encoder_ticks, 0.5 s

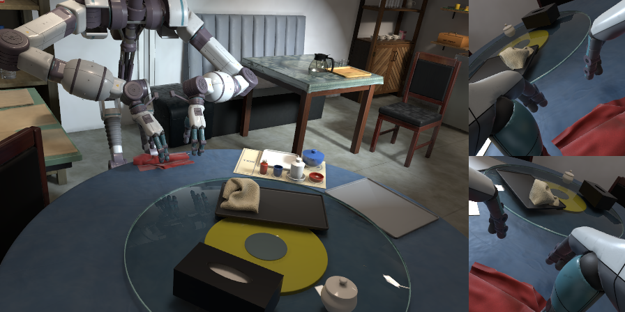R joints 98 49 -106 120 28 -56 94, 634 -81 76, -1 20 -98, 100 7 1, 105, tips 21 -7 154, 30 119 157, 6 118 155. L joints 59 42 -58 120 24 -76 62, 629 67 80, 0 -12 -99, -100 9 -1, 105, tips 21 2 153, 30 -122 155, 6 -123 154. Torso joints 484. Base. Camera 2048 -608 794, -76 48 -43, 49 86 9
3165,2603,845,3409,2371,1410,3113,105,21,-7,154,30,119,157,6,118,155,2719,2521,1387,3418,2322,1185,2755,105,21,2,153,30,-122,155,6,-123,154,484,0,0,2048

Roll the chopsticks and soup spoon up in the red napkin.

3158,2619,838,3436,2322,1402,3137,72,21,12,154,30,106,155,6,98,155,2712,2523,1372,3440,2286,1180,2782,65,21,-19,153,30,-102,155,6,-101,154,482,0,0,2048
